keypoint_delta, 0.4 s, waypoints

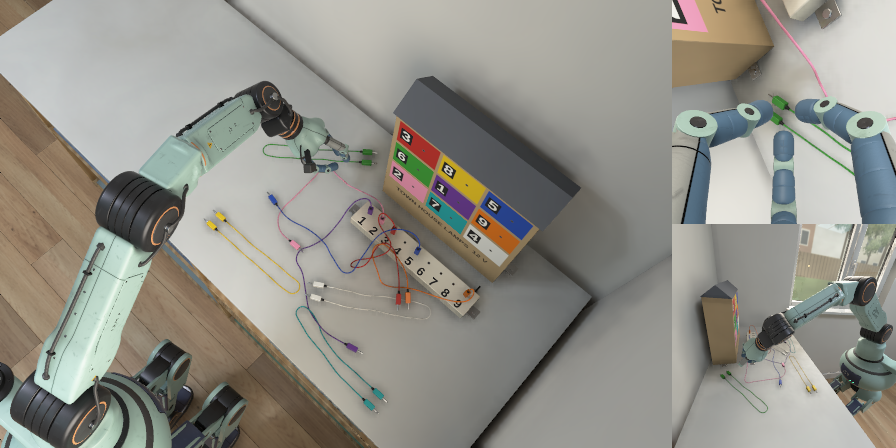R 18 1187 648, 63 77 -5, -73 62 29, 22, tips 0 -19 146, 16 9 147, -17 9 147. Base. Camera 1284, 1 92 38, 100 -1 0

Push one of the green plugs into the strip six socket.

R508547542515482507517489489t500500500i500499500m500499499
